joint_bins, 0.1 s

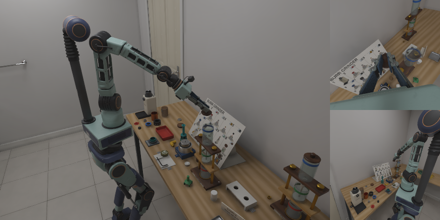R joints 140 7 87 122 -5 9 -3, 362 -451 1177, 51 -56 -66, -75 -66 -1, 17. Torso joints 388. Base. Camera -437 -1153 1737, 53 70 -47, 78 -62 -5

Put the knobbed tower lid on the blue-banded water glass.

124 127 117 123 128 130 131 14 128 128 128 128
